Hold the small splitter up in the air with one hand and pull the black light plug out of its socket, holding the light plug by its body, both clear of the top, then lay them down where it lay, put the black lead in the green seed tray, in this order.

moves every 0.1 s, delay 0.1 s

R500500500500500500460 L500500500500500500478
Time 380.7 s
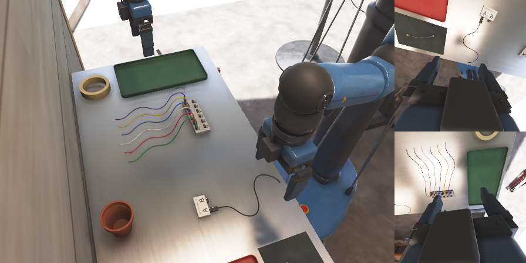C550 R463633433500600500460500592094e533594468 L540641333500600500460500591094e601608377

R504498494498501500460 L493501501500501500500
R510496484495502500460 L483503503500502500500
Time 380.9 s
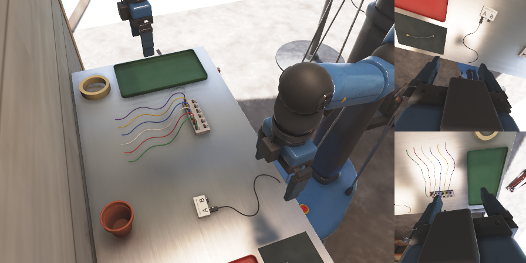C550 R464633433500600500460500592094e533594468 L540642333500600500460500592094e601608377

R517494474491503501500 L471504505500503500500
R522492465488504501500 L461506506500504500500
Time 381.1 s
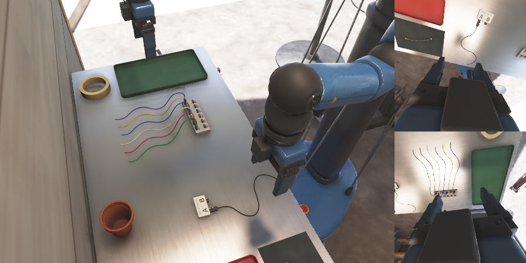C550 R466632428500600495462505592086e534595467 L535643333500600500461500592072e599607376

R526491459486504501460 L455507507500505500500
R528490456485504501462 L452508507500506501500
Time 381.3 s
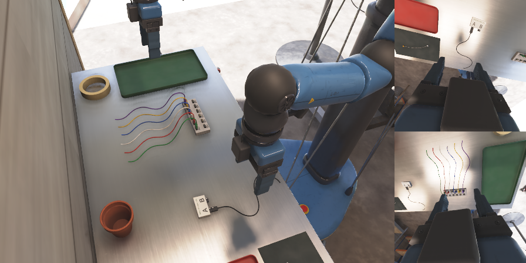C550 R472630420498599485465513593057e537597467 L525644335501600500465500594072e594605374

R528489456485505500500 L454508507500506501500
R528489455484505500500 L460506506500505501500
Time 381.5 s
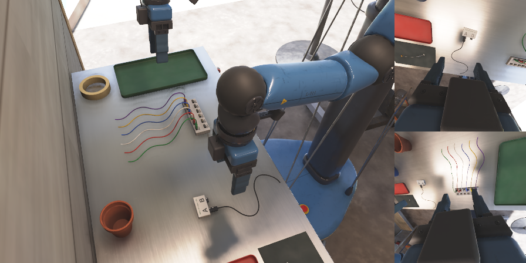C550 R478628410497597474467523592054e541599467 L515646336500600500469500595072e586601373

R528489455484505501500 L470504505500503501500
R528489456484505501500 L480503503500502501500
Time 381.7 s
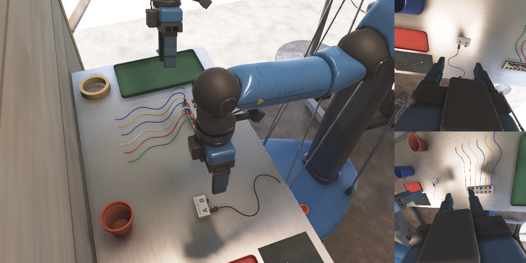C550 R484625400495593463471534590033e545601466 L507648337501600500472500596072e580597372

R529488456484504501500 L489501501
R529487455484504501500 L496500501
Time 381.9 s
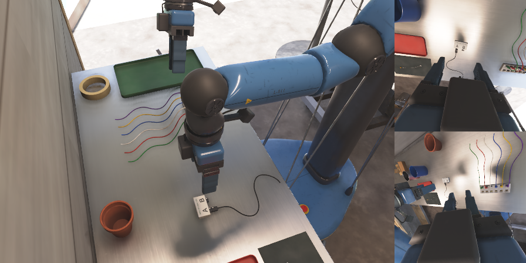C550 R490623391493588453474544586026e549602466 L503648338500600500473500596072e576595371

R527488458485505501500
R524490463487504501500
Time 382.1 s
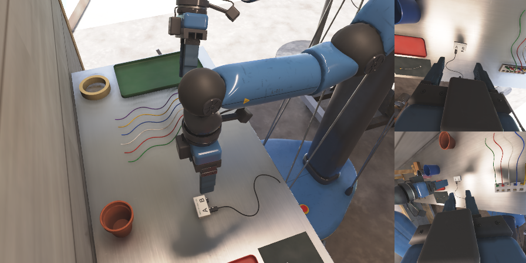C550 R496620381491582444476553581026e553604465 L502648338500600500473500596072e575594371

R518492471489503501500
R513494479492503500500
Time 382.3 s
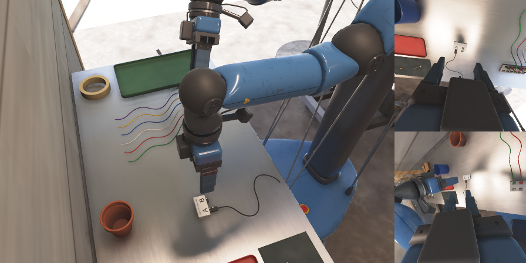C550 R501618373488576437478560577026e557605465 L503648338500600500473500596072e575594371

R508497488495502500500
R503498495
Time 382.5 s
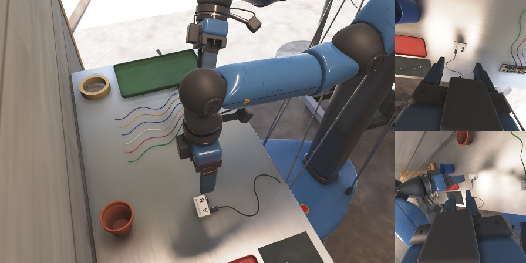C550 R504617369487573433480564574026e559605465 L503648338500600500473500596072e575594371

hold
hold
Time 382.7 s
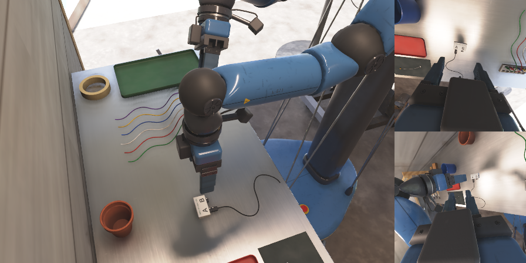C550 R504617369486572432480565574026e559605465 L502648338500600500473500596072e575594371

hold
R500502501 L500502500
R500508501e500508500 L500508500e499508500
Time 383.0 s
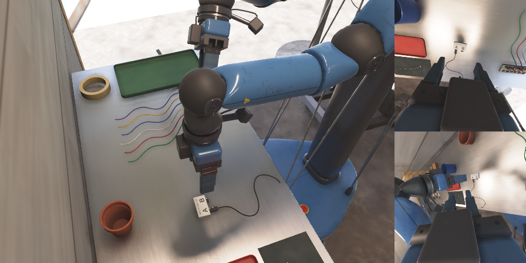C550 R504617369486572432480565573026e559605465 L502648338500600500473500596072e575594371

R500516500e499517500 L500515500e499517500
R500523500e500522500 L500522500e499521500
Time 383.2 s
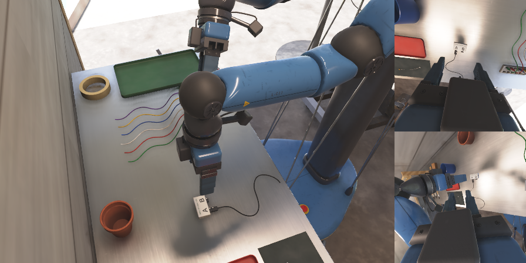C550 R504620369487572432480565573026e559607465 L503651338500600500473500596072e575595371

R500526500e501521501 L500526500e500521500
R500524500e501520501 L500524500e500520500
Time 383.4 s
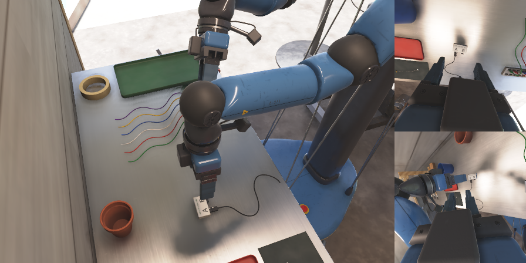C550 R504625369487573432480565574026e559611465 L502656338500600500473500596072e575600371

R500519500e500520500 L500520500e499519500
R501518500e499520500 L500518500e499520500
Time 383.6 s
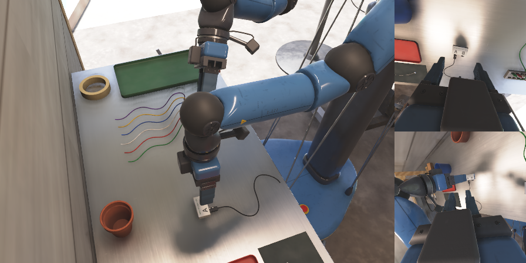C550 R504630369487573432480565573026e560616466 L502662338500600500473500596072e575604371

R501519500e499520500 L501519500e500520500
R500519500e500520500 L500519500e500520500
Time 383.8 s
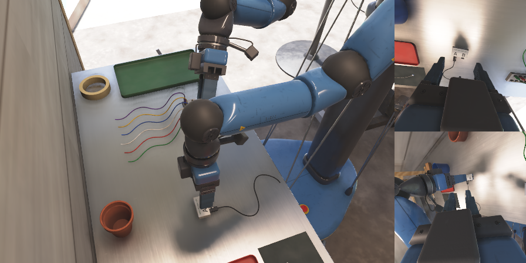C550 R504635369487572432480565573026e560620466 L502666338500600500473500596072e575609371

R500519500e499520500 L500518500e499520500
R500515500e498519499 L500514500e499520500
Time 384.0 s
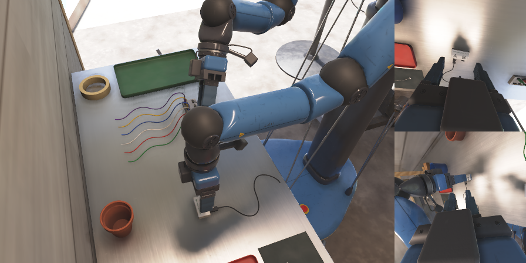C550 R504639369487572432480565573026e560625465 L502670338500600500473500596072e575613371

R500507500e498513498 L500508500e499514500
hold
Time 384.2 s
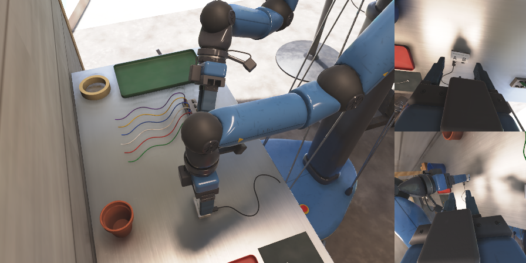C550 R504642369487572432480565573026e559629465 L502673338500600500473500596072e575618371

hold
hold
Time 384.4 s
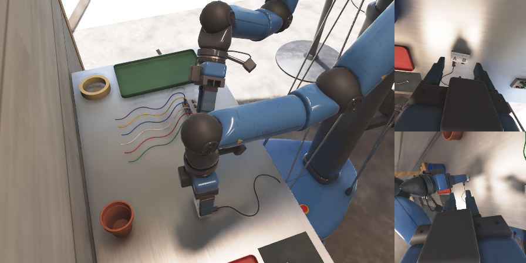C550 R504642369487572432480565573026e559631465 L502673338500600500473500596072e575619371

hold
L501509501
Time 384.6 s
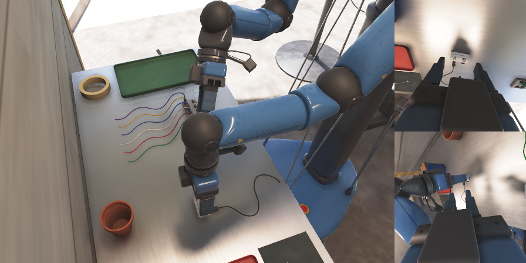C550 R504642369487572432480565573026e559630465 L502673338500600500473500596072e575619371

L501518501
L501522500
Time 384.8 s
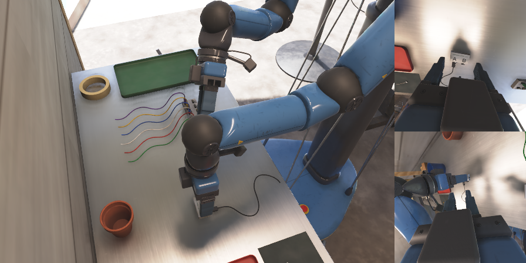C550 R504642369487572432480565573026e559630465 L503676338500600500473500596072e575619371

L500522500
L500518500499501500500
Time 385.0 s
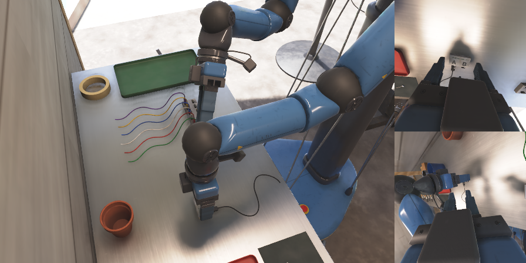C550 R504642369487572432480565573026e559630465 L503681338500600500473500596072e575619371

L500512500
L501506500500500500500
